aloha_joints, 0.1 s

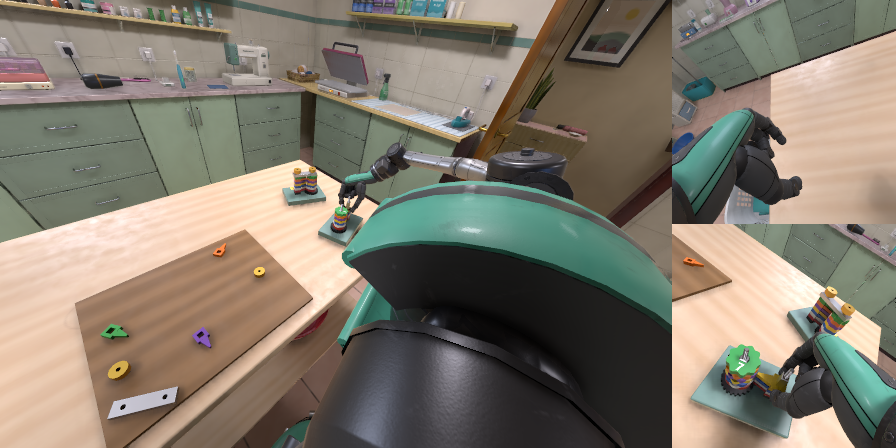R joints 92 108 -103 73 138 -56 -51, 321 -651 875, -1 26 -97, 100 3 0, 10, tips 15 29 125, 15 64 125, 6 44 68, -10 42 60, -22 40 55. L joints 83 76 -67 106 81 -60 35, 549 303 1001, 0 -26 -97, -100 0 0, 31, tips 15 -15 124, 15 -79 125, 6 -44 74, -10 -40 66, -21 -39 60. Torso joints 233. Base. Head -61 36. Camera 102 -77 1295, 31 -71 -63, -87 -49 12
[1.446, 1.326, -1.176, 1.844, 1.417, -1.044, 0.619, 0.32, 0.015, -0.015, 0.124, 0.015, -0.079, 0.125, 0.006, -0.044, 0.074, -0.010, -0.040, 0.066, -0.021, -0.039, 0.060, 1.598, 1.891, -1.789, 1.273, 2.404, -0.985, -0.893, 0.10, 0.015, 0.029, 0.125, 0.015, 0.064, 0.125, 0.006, 0.044, 0.068, -0.010, 0.042, 0.060, -0.022, 0.040, 0.055, 0.233, 0.000, 0.000, 0.000, -1.063, 0.624]

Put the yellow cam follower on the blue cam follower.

[1.446, 1.325, -1.176, 1.843, 1.416, -1.044, 0.619, 0.33, 0.015, -0.015, 0.124, 0.015, -0.079, 0.125, 0.006, -0.044, 0.074, -0.010, -0.040, 0.066, -0.021, -0.039, 0.059, 1.597, 1.890, -1.789, 1.273, 2.403, -0.984, -0.892, 0.11, 0.015, 0.028, 0.125, 0.015, 0.064, 0.125, 0.006, 0.044, 0.068, -0.010, 0.042, 0.060, -0.022, 0.040, 0.055, 0.233, 0.000, 0.000, 0.000, -1.060, 0.623]
